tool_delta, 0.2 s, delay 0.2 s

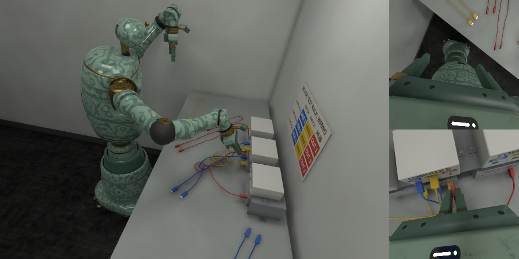R 263 678 742, 57 82 -12, -20 0 -98, 10. L -99 400 1209, 0 100 0, 18 0 -98, 110. Base. Camera 793, 4 60 80, 100 -7 0

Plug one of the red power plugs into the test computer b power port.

R504500505501501499490 L500500500 B500500500
